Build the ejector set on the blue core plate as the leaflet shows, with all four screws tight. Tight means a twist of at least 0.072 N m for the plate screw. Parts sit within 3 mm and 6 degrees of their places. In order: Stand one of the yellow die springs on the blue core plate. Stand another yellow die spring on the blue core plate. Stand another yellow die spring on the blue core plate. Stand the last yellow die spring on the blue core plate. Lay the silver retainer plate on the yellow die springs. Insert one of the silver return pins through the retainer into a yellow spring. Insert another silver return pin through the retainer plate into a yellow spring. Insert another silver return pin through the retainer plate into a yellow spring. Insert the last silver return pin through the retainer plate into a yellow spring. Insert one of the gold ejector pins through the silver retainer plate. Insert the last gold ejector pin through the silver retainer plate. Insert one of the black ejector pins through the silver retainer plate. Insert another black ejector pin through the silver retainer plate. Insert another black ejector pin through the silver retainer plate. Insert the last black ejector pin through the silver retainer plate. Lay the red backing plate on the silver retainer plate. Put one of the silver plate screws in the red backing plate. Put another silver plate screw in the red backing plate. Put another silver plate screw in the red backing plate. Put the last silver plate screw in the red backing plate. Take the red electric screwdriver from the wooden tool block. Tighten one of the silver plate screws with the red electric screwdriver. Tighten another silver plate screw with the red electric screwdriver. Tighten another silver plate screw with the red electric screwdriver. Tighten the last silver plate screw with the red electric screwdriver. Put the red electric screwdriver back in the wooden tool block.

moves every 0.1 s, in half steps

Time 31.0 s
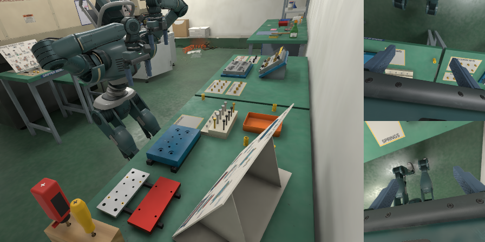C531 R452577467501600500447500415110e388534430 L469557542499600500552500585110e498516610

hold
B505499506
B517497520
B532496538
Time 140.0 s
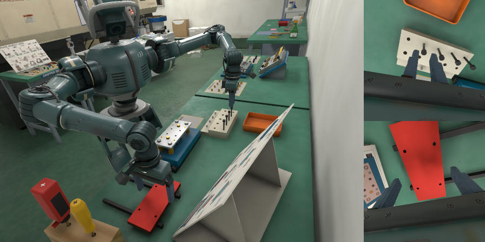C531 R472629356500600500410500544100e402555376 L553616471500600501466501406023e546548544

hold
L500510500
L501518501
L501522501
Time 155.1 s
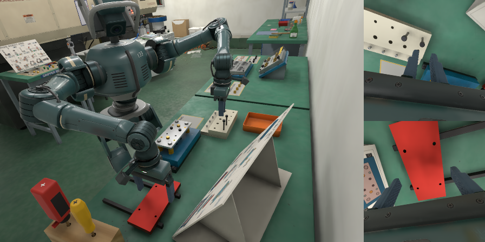C531 R472629356500600500410500544100e402555376 L538612442500600500467500406023e544538515

L522532507
L508524500
L500514500
hold
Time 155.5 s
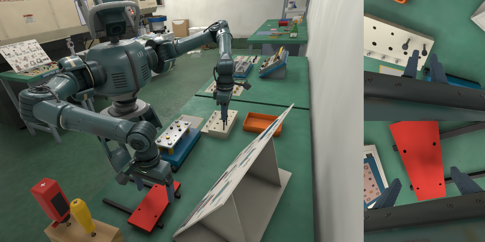C531 R472629356500600500410500544100e402555376 L539617442500600501467501406023e545541515

L500502500
hold
hold
L499508499
L499516499
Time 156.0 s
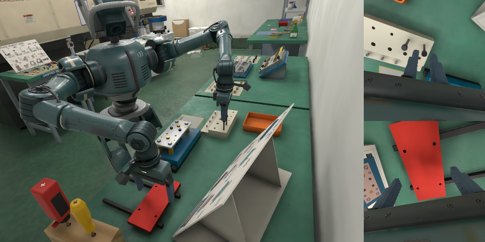C531 R472629356500600500410500544100e402555376 L539618442500600501467501406023e545541515

L499520499
L499518501
L500510500
hold
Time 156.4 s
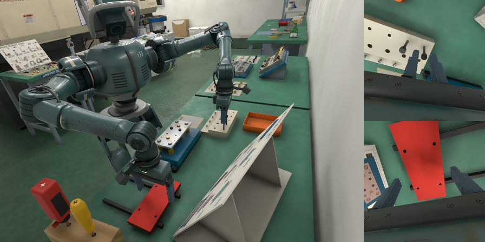C531 R472629356500600500410500544100e402555376 L539621442500600501467501406023e546543514

L500500500
L500500500500500500485
hold
L500500500
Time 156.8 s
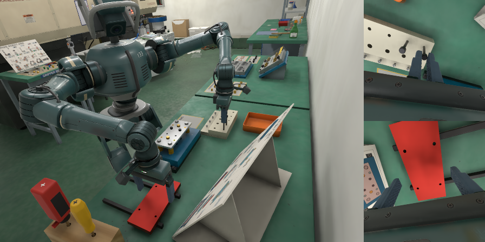C531 R472629356500600500410500544100e402555376 L539621442500600501467501406011e546543514

hold
L500496500
L500480500500500500497
L500458500500500500497
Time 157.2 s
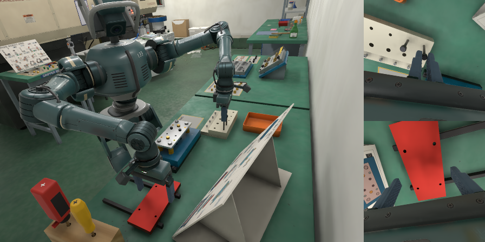C531 R472629356500600500410500544100e402555376 L539618442500600501467501406011e545542514

L493434498501500501497
L482418492501500501497e487462501
L456428479e481458482
L428450466500500500497
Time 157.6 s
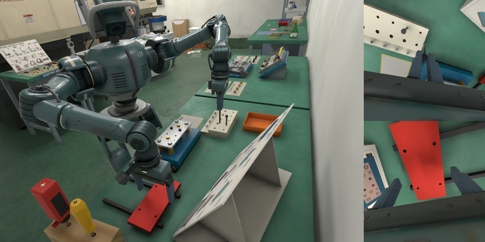C531 R472629356500600500410500544100e402555376 L532602439500600501467501406011e543535513

L412466459500500500497
L407472455500500500497
L407476455500500500497
L407478455500500500497
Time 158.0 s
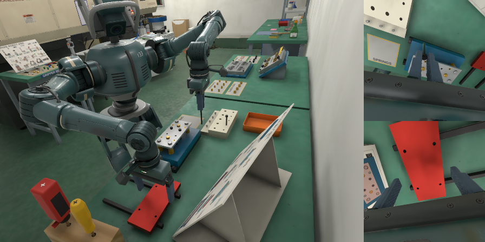C531 R472629356500600500410500544100e402555376 L511596429500600501467501406011e536529501

L407478455500500500497
L408478457499500501497e451476439
L417482460499500501497
L431492466500500500497
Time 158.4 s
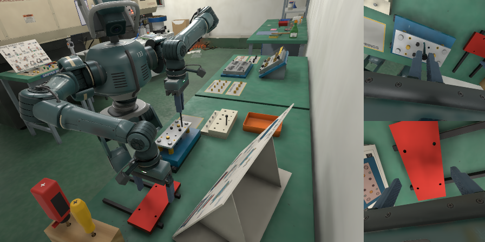C531 R472629356500600500410500544100e402555376 L492592419500600501467501406011e526524487

L456510479500500500497
L481526491499500501497
L494530497499500501497
L500526500500500500497
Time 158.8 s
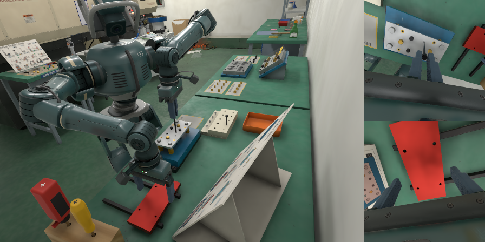C531 R472629356500600500410500544100e402555376 L488597417500600501467500406011e523526482

L500514500500500500497
L500504500
hold
hold
L499504501499500501500
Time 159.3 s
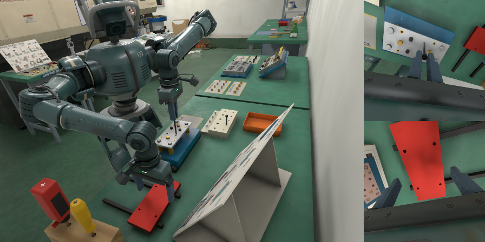C531 R472629356500600500410500544100e402555376 L488598417500600500467500406011e523526482

L496510501
L497512500500500503500
L497514500500500503497
L500526500500500500500
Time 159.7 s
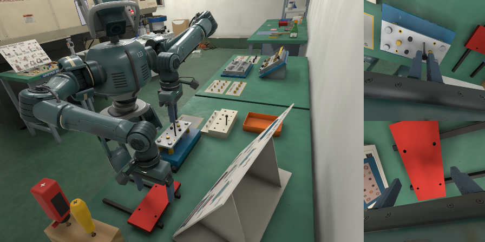C531 R472629356500600500410500544100e402555376 L487602417498600500467499406011e524528482

L500538500
L500544500
L500546500
L500546500
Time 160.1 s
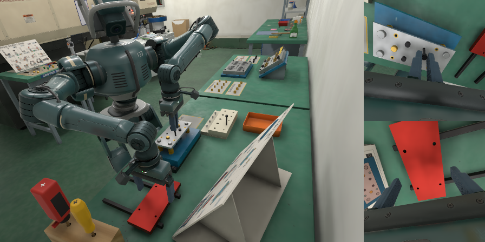C531 R472629356500600500410500544100e402555376 L487612417499600500467500406011e525532479

L500542500
L499532501
L500522500
L500512500
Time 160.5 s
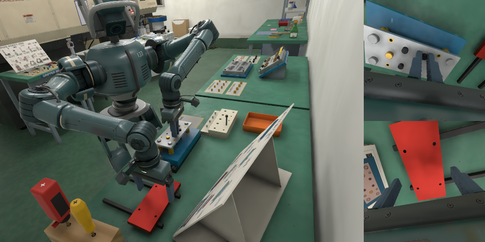C531 R472629356500600500410500544100e402555376 L487618417499600500467499406011e525535477

hold
hold
L500502500500500500510
L500502500500500500507
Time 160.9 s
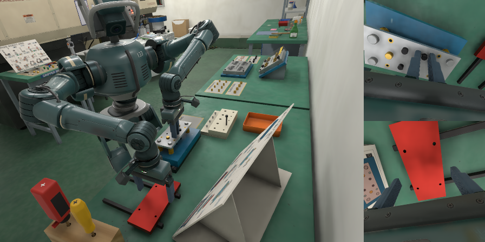C531 R472629356500600500410500544100e402555376 L487618417499600500467499406020e525535477

hold
hold
L500490500
L500472500
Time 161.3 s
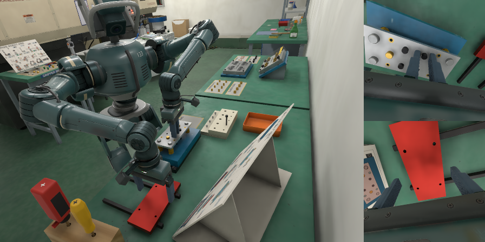C531 R472629356500600500410500544100e402555376 L487617417499600500467499406018e525535477

L512460508
L532464520
L555474533500500500505
L573490544
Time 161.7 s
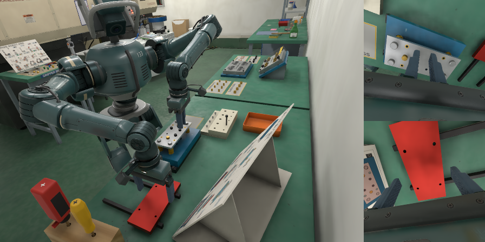C531 R472629356500600500410500544100e402555376 L496610423499600500467499406023e529532485

L586498551
L589502551e538498574
L587502553501500499500e533502571
L587500553e531510572
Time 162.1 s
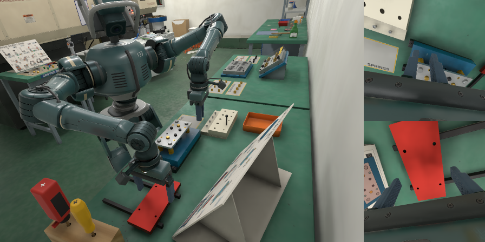C531 R472629356500600500410500544100e402555376 L515610435499600500467500406023e538532501

L589500551e527512570
L587502550
L584502550501500499500
L583502548
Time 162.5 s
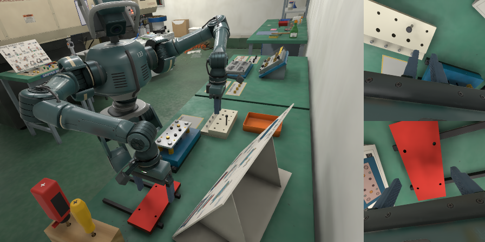C531 R472629356500600500410500544100e402555376 L535610446499600501467500406023e544536517

L568510541
L544524527
L524530514
L508526503
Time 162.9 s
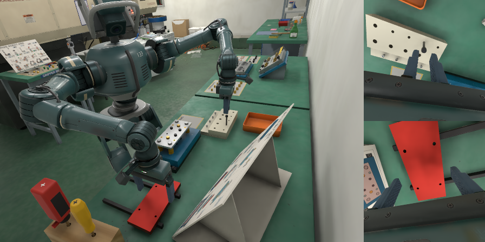C531 R472629356500600500410500544100e402555376 L544615452499600501467501406023e546540524

L503516500
L500506500
hold
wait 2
L500508500
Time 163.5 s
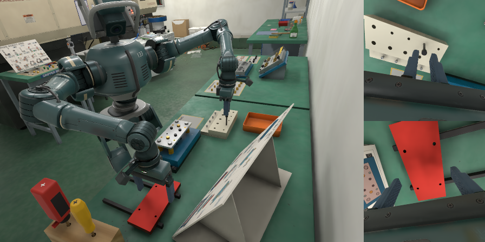C531 R472629356500600500410500544100e402555376 L544617452500600501467501406023e546541524

L501518499
L501522499e506520497
L500518500e506520500
Le503510500
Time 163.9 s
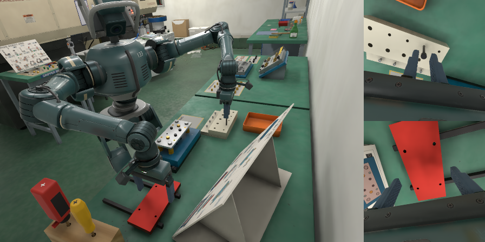C531 R472629356500600500410500544100e402555376 L544621452500600501467501406023e547544524

L500502500
hold
L500502500500500500485
L500500500
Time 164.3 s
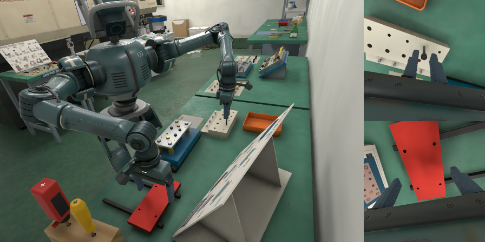C531 R472629356500600500410500544100e402555376 L544621452500600501467501406020e547544524

hold
hold
L500496500
L500478500500500500497
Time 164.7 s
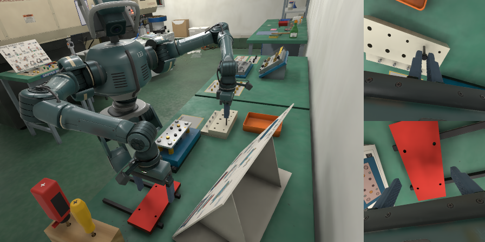C531 R472629356500600500410500544100e402555376 L544621452500600501467501406011e547544524

L499456499500500500497
L492432497500500500497
L482420492500500500504
L453432478
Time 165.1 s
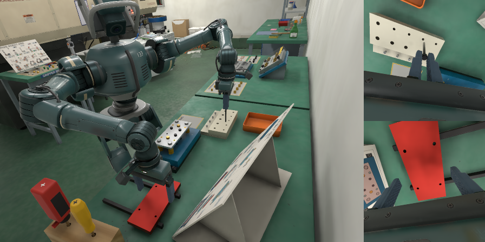C531 R472629356500600500410500544100e402555376 L542607451500600501467500406011e546539525

L422454466
L408470460e479464445
L405478457
L403480457
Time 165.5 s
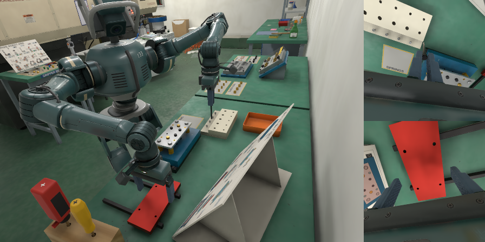C531 R472629356500600500410500544100e402555376 L523599442500600501467501406011e542532514

L403480457
L403482457
L404482455
L404480455
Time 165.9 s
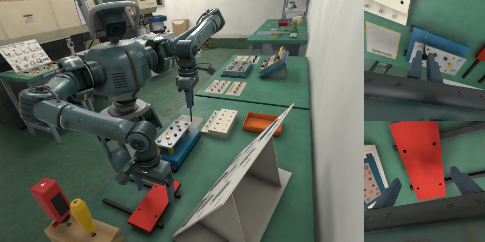C531 R472629356500600500410500544100e402555376 L501595432500600501467501406011e534527498

L404482455e447474434
L412486461e447478440
L425494466
L453510478
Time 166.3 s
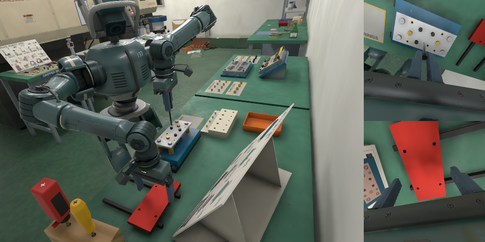C531 R472629356500600500410500544100e402555376 L482592423500600501467501406011e523523485

L478526488
L493530495
L500526500
L501516501
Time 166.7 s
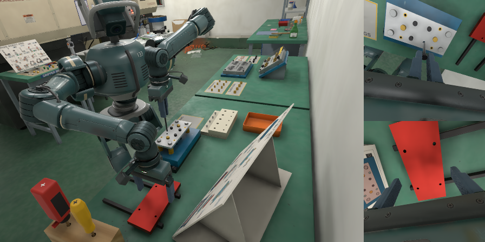C531 R472629356500600500410500544100e402555376 L478598422500600501467500406011e522525481

hold
hold
hold
L499504501
L496510501499500501500
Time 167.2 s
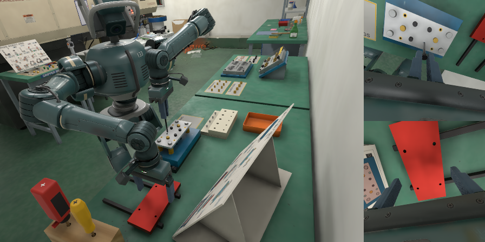C531 R472629356500600500410500544100e402555376 L478599422500600500467500406011e522525481

L497512500
L500514500
L499526501
L499538501
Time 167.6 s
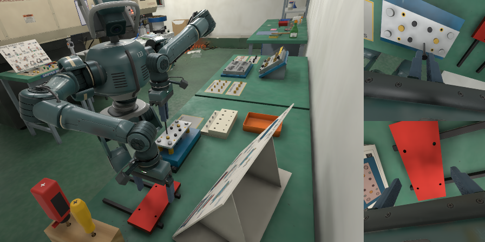C531 R472629356500600500410500544100e402555376 L478603422499600500467500406011e522527480

L500544500
L500546500
L500544500
L500542500
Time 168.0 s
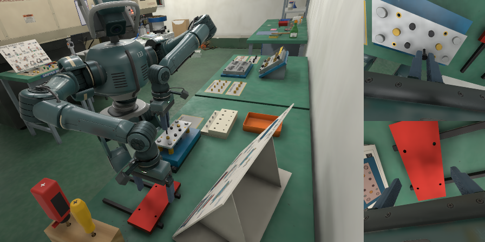C531 R472629356500600500410500544100e402555376 L478613422499600500467500406011e523531477

L500532500
L500522500
L500512500
hold
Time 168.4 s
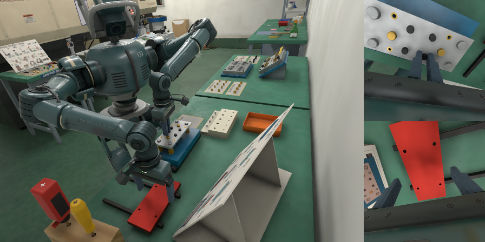C531 R472629356500600500410500544100e402555376 L478618422499600500467499406011e523534476

hold
R497512497 L500500500500500500510
R496524496 L500500500500500500507
R496532496497500500500
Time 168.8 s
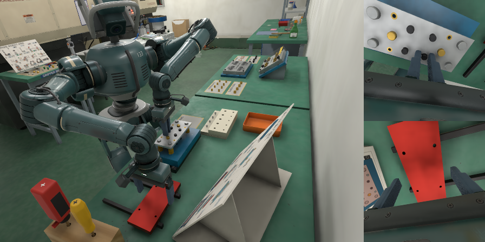C531 R471632356500600500410500544100e402556375 L478618422499600500467499406018e523534476

R497532497
R497528500
R500522500500500500470 L500496500
L500480500
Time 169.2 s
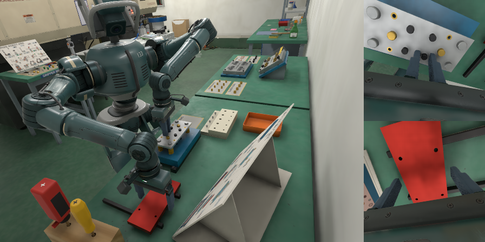C531 R471638355500600499410500544096e403559375 L478618422499600500467499406018e523533476

R500504500 L503464503
L514454515
L529454531
L545478548
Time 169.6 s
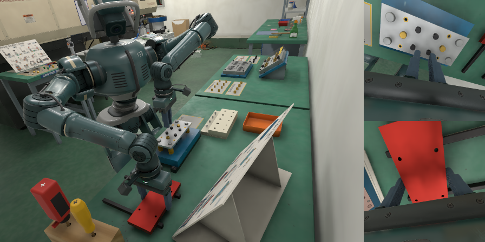C531 R471638355500600499410500544080e403560375 L481609425499600500467499406018e526529482

L560506565500500500503
L568520573
R500496500 L567522575
R500480500 L565520573e538508582
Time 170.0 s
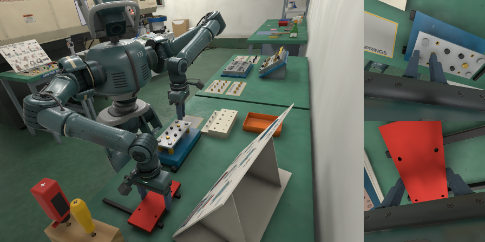C531 R471638355500600499410500544080e403559375 L495612441499600499467499406021e537530500

R501454501 L567520572e534510586
R504422507 L567522575501500499500e531518589
R506400519 L567522575e526524593
R514402542 L568520573e525542600
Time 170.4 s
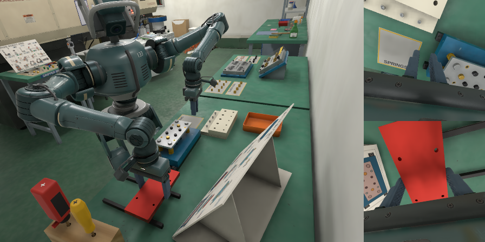C531 R472624357500600499410500544080e401552376 L510616457499600500467499406021e543534520

R524422565 L567522572e522558606
R532450585 L568522573e512568607
R536470595 L567520572e499564605
R537482599 L565522570e488562596
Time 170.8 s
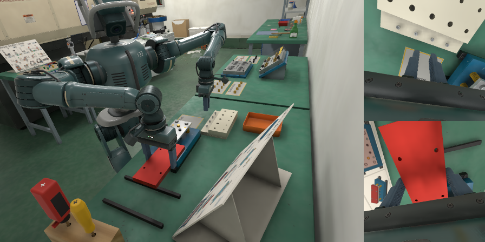C531 R478612374500600499410501544080e404545378 L525621474499600500467500406021e546548545

R539484601 L561524566e481552586
R539484601 L545530548e484536556
R537486599501500501500 L524536526e492526527
R537488599 L510532510e498518507
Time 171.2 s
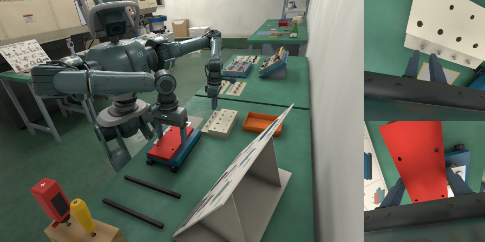C531 R487609397500600499410500545080e414541382 L535628485499600500467500406021e542557558

R539486601 L503522503500500497500e501512499
R537486596 L500510500
R533490589
R524506567
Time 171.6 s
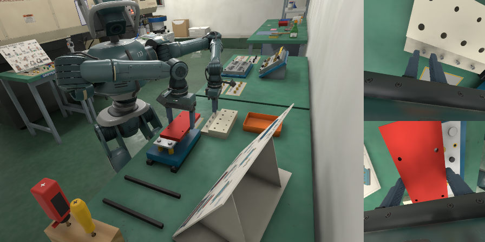C531 R495607418500600500410500545080e427539390 L536631485500600501467501406021e543559558

R515520543
R508526520 L500500500
R504520504
R501508499
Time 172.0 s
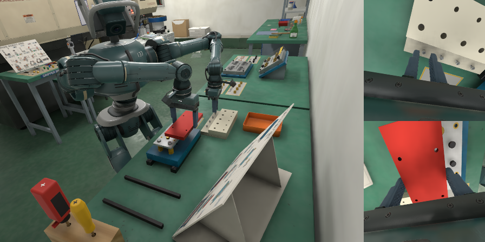C531 R497612424500600500410500545080e431541392 L536631485500600500467501406021e543559558

R500500500
hold
hold
R483498499
R466500499
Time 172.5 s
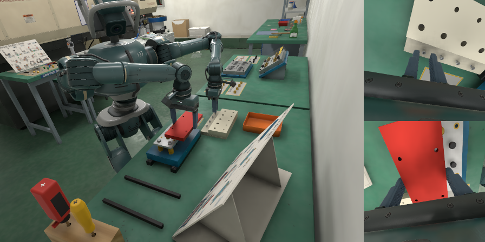C531 R496613424500600500410500544080e430541392 L536631485500600500467500406021e543559558

R455500498
R450502500
R462504500
R477506499
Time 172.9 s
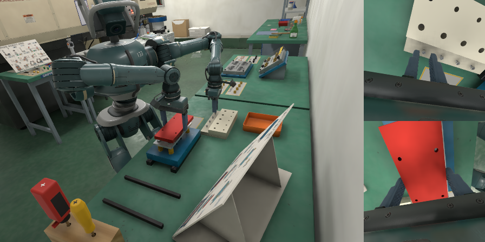C531 R486614424500600500410500544080e424540387 L536631485500600500467500406021e543559558

R489508500
R494510500
R497510500
R500508500
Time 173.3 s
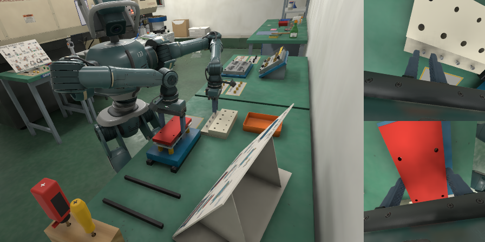C531 R485616424500600500410500544080e423541387 L536631485500600500467501406021e543559558

R501508501
R500508500e503498503
R500502500
hold
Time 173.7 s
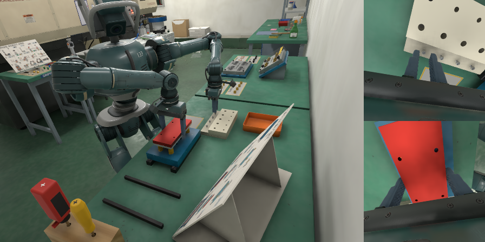C531 R485618424500600500410500544080e423541387 L536631485500600500467501406021e543559558

hold
R500500500500500500512 L501508501
L501518501
L503520500
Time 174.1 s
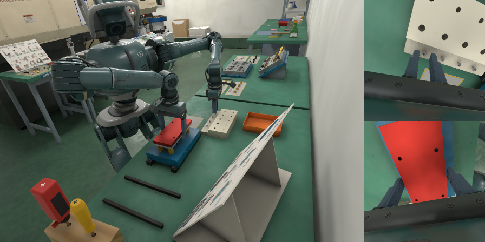C531 R485618424500600500410500544090e423541387 L536633485500600500467501406021e543559558

L501518499
L500510500
hold
hold
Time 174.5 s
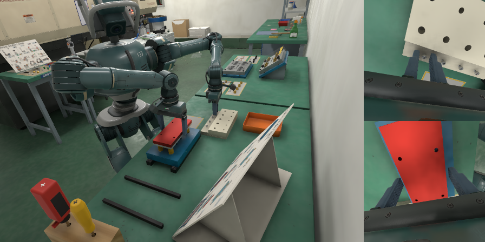C531 R485618424500600500410500544092e423541387 L536635485500600500467501406021e543560558

L500500500500500500485
hold
hold
hold
